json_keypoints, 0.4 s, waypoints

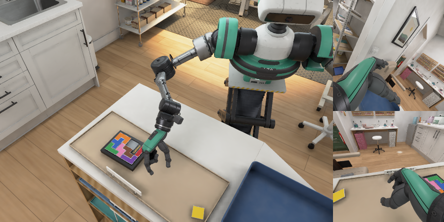R 626 -396 67, 47 35 -81, 59 -81 -1, 32, tips 15 14 125, 15 79 126, 6 43 75, -10 40 66, -22 39 59. L 517 129 429, 69 -67 -27, -72 -68 -14, 96, tips 15 12 123, 21 -106 124, 4 -106 125, -13 -107 122, -28 -104 102. Base. Camera 1082 -292 836, -69 -12 -71, -17 98 0
{"right": {"points": [569.2, -437.8, 164.5, 610.3, -374.8, 67.5, 641.0, -416.9, 67.1], "thumb": [14.8, 14.2, 124.6], "index": [15.1, 79.2, 125.7], "middle": [6.1, 43.3, 74.6], "ring": [-10.3, 39.9, 65.9], "little": [-21.6, 39.1, 59.4]}, "left": {"points": [434.1, 209.1, 461.7, 475.6, 89.3, 420.7, 558.7, 168.6, 437.3], "thumb": [15.0, 12.0, 123.1], "index": [21.1, -105.6, 124.2], "middle": [4.0, -106.2, 125.3], "ring": [-12.6, -106.9, 121.5], "little": [-28.1, -104.4, 102.2]}, "base": [0.0, 0.0, 0.000]}

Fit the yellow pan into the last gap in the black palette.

{"right": {"points": [654.1, -382.7, 156.1, 662.7, -306.2, 60.4, 709.4, -329.4, 60.3], "thumb": [14.6, 14.1, 124.6], "index": [14.8, 78.6, 125.7], "middle": [5.4, 43.3, 74.2], "ring": [-9.5, 39.9, 65.9], "little": [-21.6, 39.3, 59.7]}, "left": {"points": [434.3, 209.2, 461.5, 475.7, 89.3, 420.6, 558.9, 168.5, 437.1]}, "base": [-0.3, 0.0, 0.000]}
